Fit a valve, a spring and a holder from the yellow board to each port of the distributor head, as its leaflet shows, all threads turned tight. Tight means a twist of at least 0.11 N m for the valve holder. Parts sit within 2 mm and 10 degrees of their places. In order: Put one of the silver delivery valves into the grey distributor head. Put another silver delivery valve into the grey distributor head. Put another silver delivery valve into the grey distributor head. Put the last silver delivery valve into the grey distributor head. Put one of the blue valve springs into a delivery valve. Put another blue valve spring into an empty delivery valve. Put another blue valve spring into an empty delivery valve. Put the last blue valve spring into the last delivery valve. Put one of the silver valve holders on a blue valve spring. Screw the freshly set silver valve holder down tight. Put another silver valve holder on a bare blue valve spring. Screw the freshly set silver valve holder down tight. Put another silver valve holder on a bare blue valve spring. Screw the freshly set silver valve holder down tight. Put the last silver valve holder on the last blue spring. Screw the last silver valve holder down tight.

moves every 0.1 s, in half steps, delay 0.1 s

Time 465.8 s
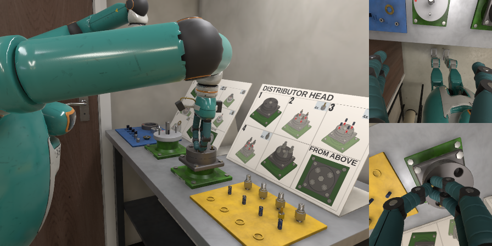C514 R514564435495600506480493598000t500495646i512508647m488504646e503498359 L461521484500600501548501412126t500575645i512426647m488426647e399483519

Rt500501500i500499500m500499500
Rt500499500i500501500m500501500
Rt500498500i500502500m500502500
Rt500496500i500503500m500504500
Rt500495500i500504500m500505500
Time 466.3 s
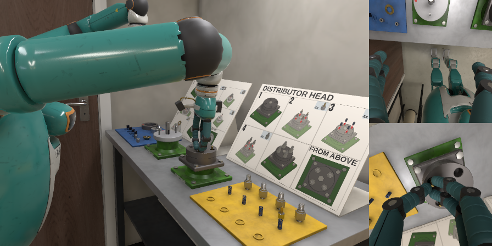C514 R514564435495600506480493598000t500493646i512510648m488505647e503498359 L461522484500600500548501412126t500575645i512426647m488426647e399483519

Rt500490499i500507499m500508500
Rt500490499i500503499
Rt500491499
Rt500498500
R502496499t500502500
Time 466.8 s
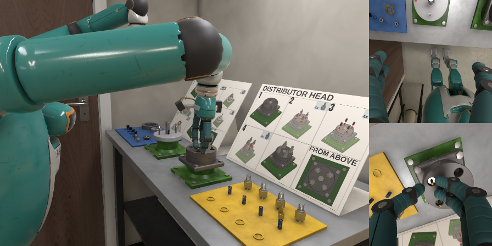C514 R514564435495600506480493598015t500482645i512515647m488513647e503498359 L461522484500600500548501412126t500575645i512426647m488426647e399483519

R511482486
R526470469500496498500
R546478445500478498500
R562494428499456498500
R568508421497436497500e505508454
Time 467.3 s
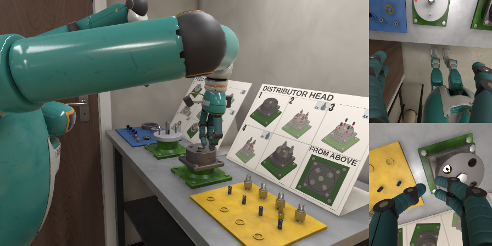C514 R521559426495600506469493595013t500485645i512515647m488514647e503497353 L461521484500600500548501412126t500575645i512426647m488426647e399483519

R568512421497422495500e502508457
R568518421499414496500e501512459
R568518421499412494500
R566528421499414494500
R565524423499414494500
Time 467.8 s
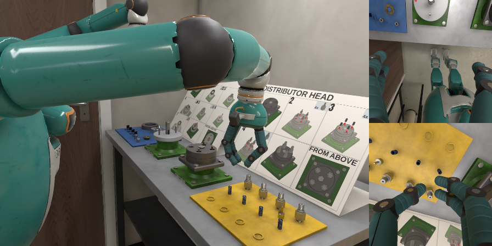C514 R539564405496600501413496550013t500485645i512514647m488514647e504500342 L461522484500600500548501412126t500575645i512426647m488426647e399483519

R565524423499412494500
R562524426501416494500e497512469
R549530442501438494500e497510477
R532532460501462496500
R517520481500482498500
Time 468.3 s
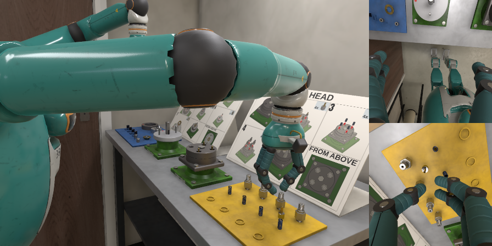C514 R554571386499600500401499484013t500485645i512514647m488514647e503505333 L461521484500600501548501412126t500575645i512426647m488426647e399484519

R505510495
hold
hold
R503516503
R505532505
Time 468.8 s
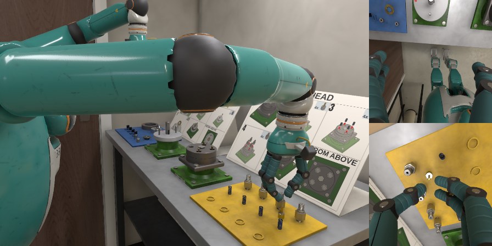C514 R556573385500600500402500480013t500485645i512514647m488514647e503506333 L461521484500600501548501412126t500575645i512426647m488426647e399483519

R503540505
R501534502
R500520500
hold
hold
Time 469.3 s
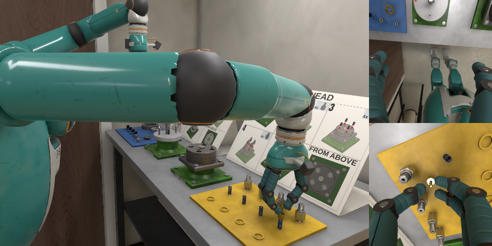C514 R556581386500600500402500480013t500485645i512514647m488514647e504511334 L461522484500600501548501412126t500575645i512426647m488426647e399483519

hold
Rt500504500i500495500m500495500
hold
Rt500504500i500495500m500495500
Rt500504501i500494500m500495500
Rt500504501i500495500m500495500
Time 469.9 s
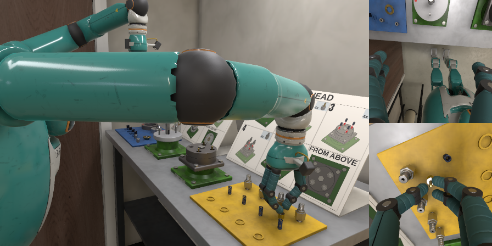C514 R556581386500600500402500480004t500488645i512510647m488509647e504510334 L461522484500600501548501412126t500575645i512426647m488426647e399483519

Rt500504500i500495500
Rt500502499i500498499m500499499
Rt500503498i500497498m500498499
R500496500
R500490500t500504499i500496499m500498500
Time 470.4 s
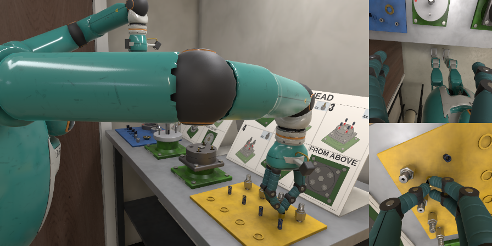C514 R556581386500600500402500480000t500492645i512506647m488505646e504510334 L461522484500600500548501412126t500575645i512426647m488426647e399483519

R500488500t500503499
R500488500i500496499
R500490500
hold
hold
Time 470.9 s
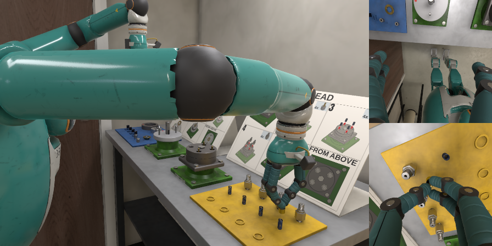C514 R556578386500600500402500480000t500492645i512506647m488504646e504509334 L461521484500600501548501412126t500575645i512426647m488426647e399483519

R500500500
hold
R497484503
R491454510
R474438531500506500500
R454446557500516500500e500466518
R439460576497532503500
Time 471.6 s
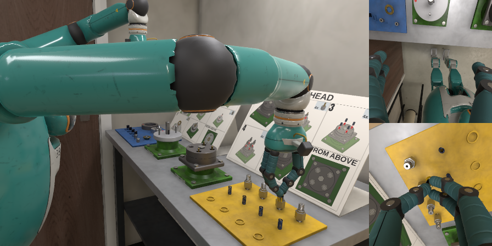C514 R554570389500600500402500481000t500492645i512506647m488504646e503506334 L461521484500600501548501412126t500575645i512426647m488426647e399483519

R433468585497552505500
R430474586499564506500
R431472584499566506500
R431472584499566506500e498480553
R431474584501568506500e497478557
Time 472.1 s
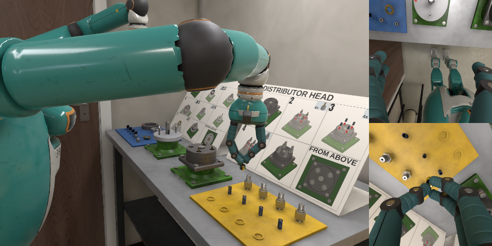C514 R537561411497600499404497527000t500492645i512506647m488504646e504501345 L461522484500600501548501412126t500575645i512426647m488426647e399483519

R431478584501568506500e493482556
R432480587501568506500t500502499i500495497m500499499e491486557
R430488586501568506500e490490559
R431496584501568506500e489494557
R442504571501556504500e489498549
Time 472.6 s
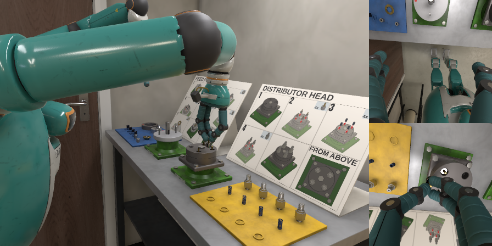C514 R518556434493600503438494578000t500492645i512506646m488503646e502496361 L461522484500600501548501412126t500575645i512426647m488426647e399484519

R459518550501534502500e492506535
R477522527502516500500
R491514510502506500500
R500502502
hold
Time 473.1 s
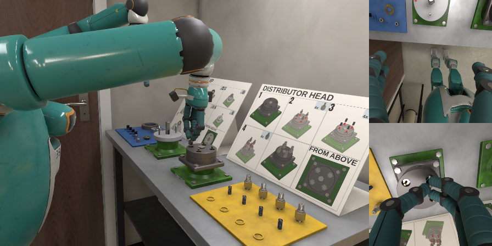C514 R509559446493600506463492593000t500492645i512506646m488503646e500497369 L461522484500600500548501412126t500575645i512426647m488426647e399484519

Ri500497499
R500502500500500498500
R501508502499500494500
R501510502500500492500
R498508501
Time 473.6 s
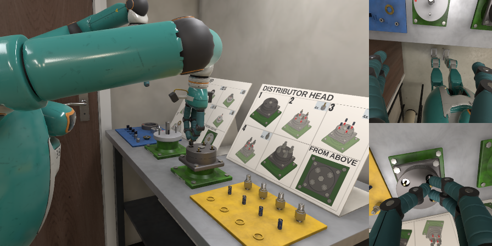C514 R509559446495600506463493593000t500492645i512506646m488503646e500497369 L461521484500600501548501412126t500575645i512426647m488426647e399484519

R500508500
R500512498
R500514500
R500514500
R500512500
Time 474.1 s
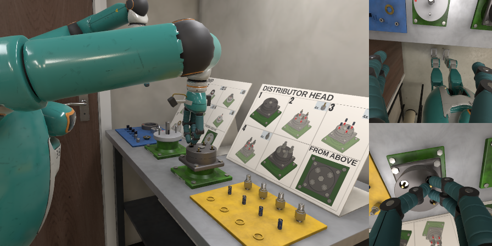C514 R509562446497600506463493593000t500492645i512506646m488503646e500498369 L461522484500600501548501412126t500575645i512426647m488426647e399484519

hold
hold
hold
Rt500501500i500498500
Rt500501500i500499500
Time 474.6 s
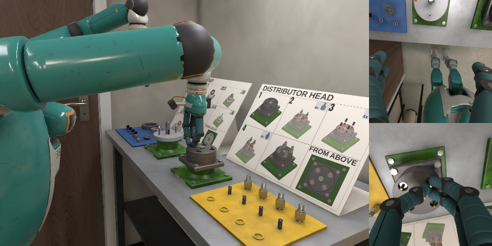C514 R509564446497600506463493593000t500492645i512506646m488503646e501499369 L461521484500600501548501412126t500575645i512426647m488426647e399484519

Rt500498500i500501500m500502500
Rt500497499i500503499m500503500
Rt500496499i500504499m500505500
Rt500494500i500507500m500508501
Rt500496501m500508501
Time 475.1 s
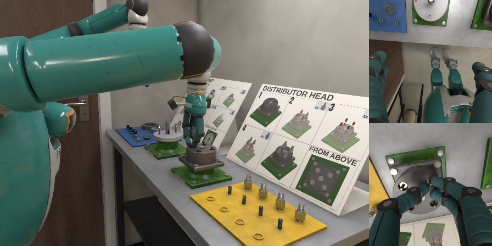C514 R509564446497600506463493593002t500489645i512509646m488506646e501499369 L461522484500600501548501412126t500575645i512426647m488426647e399484519

hold
hold
hold
R506492491t500499500m500501500
R516474475
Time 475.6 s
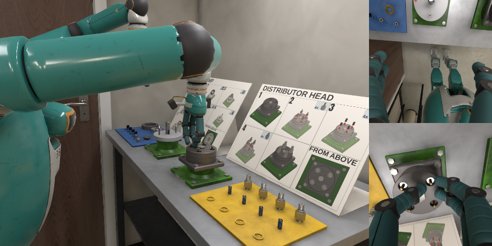C514 R509564446497600506463493593011t500485646i512514647m488513647e501499369 L461522484500600500548501412126t500575645i512426647m488426647e399484519

R534470452498500500500
R549486429496500499500e507484442
R557508415496500499500t500499500i500501500m500502500
R560520411497500497500
R559532413495500497500t500499500
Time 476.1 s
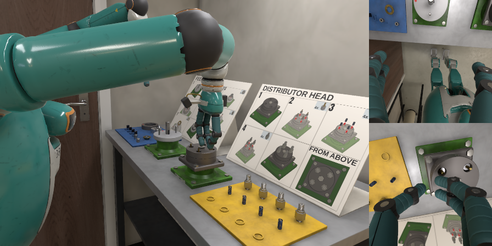C514 R520561429498600504463495593013t500484646i512515647m488515647e502496357 L461521484500600500548501412126t500575645i512426647m488426647e399483519

R558538417495500497500
R549544429
R534546451496500499500
R521536472e501508488
R507518489
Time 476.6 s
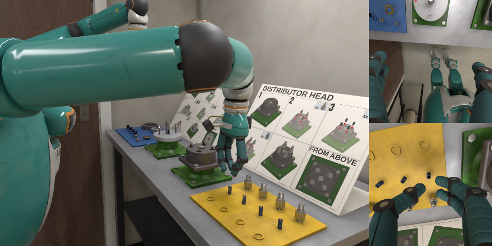C514 R532572411499600500463500593015t500484646i512515647m488516647e504501343 L461521484500600501548501412126t500575645i512426647m488426647e399484519

hold
hold
hold
R503510503
R504522507
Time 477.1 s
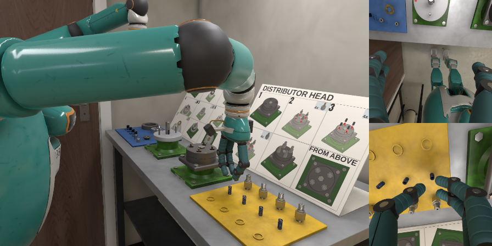C514 R533573410500600500463500593015t500484646i512515647m488516647e504501343 L461521484500600501548501412126t500575645i512426647m488426647e399483519

R504534507
R503536503
R502532500
R500524500
R500514500
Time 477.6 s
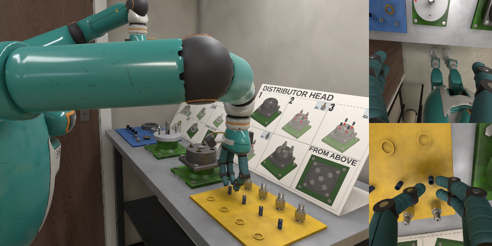C514 R534581411500600500463500593015t500484646i512515647m488516647e505506345 L461522484500600501548501412126t500575645i512426647m488426647e399484519

R500504502
hold
Rt500505500i500495500m500496500
Ri500494500m500495500
Rt500505500m500495500
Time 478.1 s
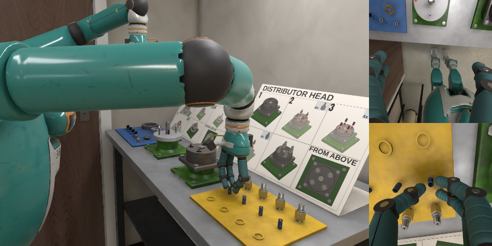C514 R534582411500600500463500593011t500486646i512513647m488514647e505507345 L461521484500600501548501412126t500575645i512426647m488426647e399484519

Rt500505500i500494500m500495500
Rt500505500i500494500m500495500
Rt500501500i500499500m500495500
Ri500499499m500495500
Rt500505498i500495498m500498499
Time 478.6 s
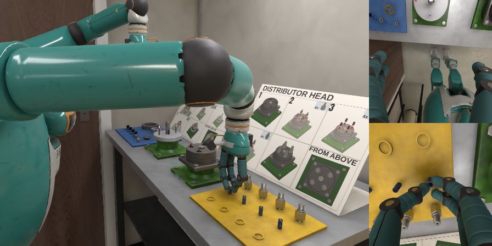C514 R534582411500600500463500593002t500490646i512510648m488507647e505507345 L461521484500600501548501412126t500575645i512426647m488426647e399484519

Ri500494498
hold
R500498500
R500494500
R500488500
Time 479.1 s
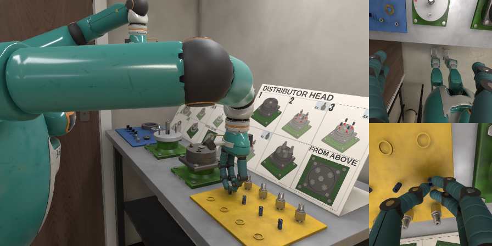C514 R534582411500600500463500593000t500491646i512510648m488506646e505507345 L461522484500600500548501412126t500575645i512426647m488426647e399484519

R500484500
R500482500
R500488498
hold
hold
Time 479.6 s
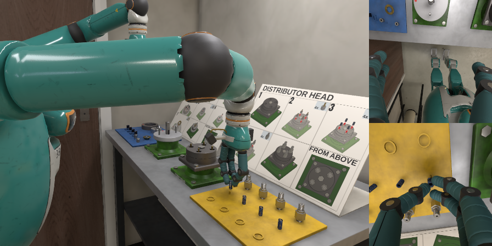C514 R534578411500600500463500593000t500491646i512510648m488506646e504505345 L461521484500600501548501412126t500575645i512426647m488426647e399484519

hold
R497474505
R494448515
R487432536
R478434559501500502500e494468544
R472440574503500503500e493470558
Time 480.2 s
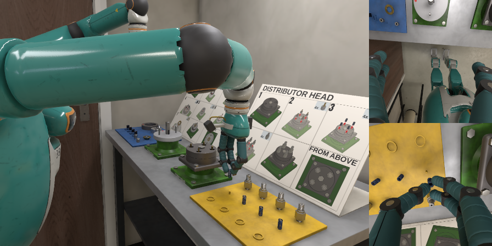C514 R533569415500600500463500593000t500491646i512510648m488506646e504501347 L461521484500600501548501412126t500575645i512426647m488426647e399483519

R472448578503500503500
R468460583503500503500
R467470587501500504500
R467482589503500505500
R470496585
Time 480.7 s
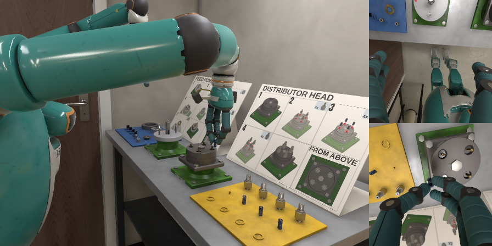C514 R525557437497600503463496593000t500491646i512510648m488506646e501497365 L461522484500600501548501412126t500575645i512426647m488426647e399484519

R476508566
R484514543502500500500e485504540
R493510519
R499502506
hold
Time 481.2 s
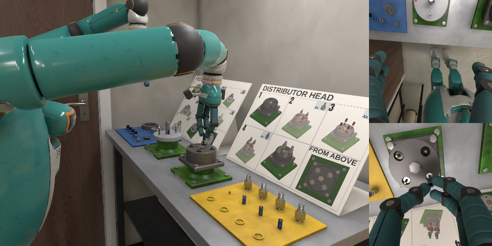C514 R519558452495600504463494593000t500491646i512510648m488506646e497498379 L461521484500600501548501412126t500575645i512426647m488426647e399483519

hold
R500504498501500502500
R500506498503500503500
R502508499
R502508500
R500512502
